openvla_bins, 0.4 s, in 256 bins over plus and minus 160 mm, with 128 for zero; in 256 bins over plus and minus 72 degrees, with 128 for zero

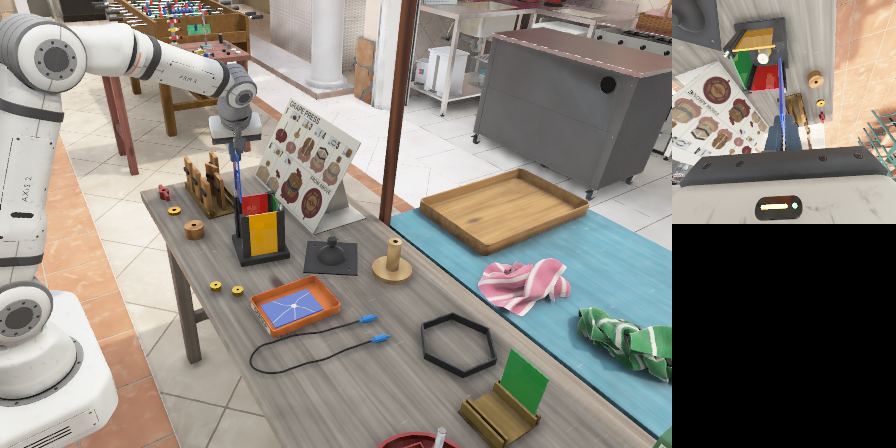R -246 -167 1181, -18 52 83, -94 16 -30, 3. Camera 810, 4 -84 -55

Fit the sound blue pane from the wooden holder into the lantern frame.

127 138 135 128 127 128 0
